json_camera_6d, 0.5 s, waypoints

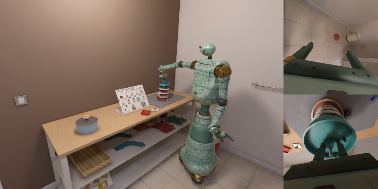R 322 -163 2180, 20 98 8, 75 -20 63, 36. L 885 474 1575, 79 60 8, 34 -32 -89, 110. Base. Camera 1621, 0 -95 -30
{"right": {"position": [0.322, -0.163, 2.180], "rotation": [-0.634, 0.065, 0.771, 0.748, -0.202, 0.632], "gripper": 0.036}, "left": {"position": [0.885, 0.474, 1.575], "rotation": [0.508, -0.732, 0.454, 0.336, -0.317, -0.887], "gripper": 0.110}, "base": [0.000, 0.000, 0.000]}

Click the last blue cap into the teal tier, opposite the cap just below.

{"right": {"position": [0.321, -0.215, 2.167], "rotation": [-0.583, 0.032, 0.812, 0.793, -0.197, 0.577], "gripper": 0.036}, "left": {"position": [0.885, 0.474, 1.575], "rotation": [0.508, -0.732, 0.454, 0.335, -0.317, -0.887], "gripper": 0.110}, "base": [0.000, 0.000, 0.000]}
